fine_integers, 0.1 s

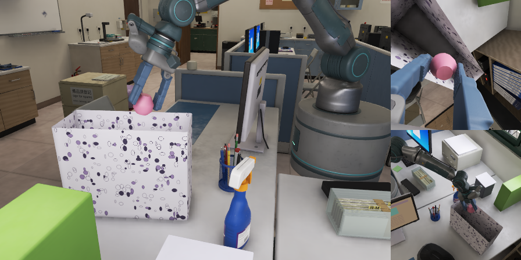R 618 522 331, 37 29 -88, 63 62 47, 52. Camera 272 1189 543, 25 -89 -37, -96 -27 1
61794,52182,33142,11075,26098,6185,5156

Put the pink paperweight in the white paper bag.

61970,52122,28990,11160,26390,5584,4170
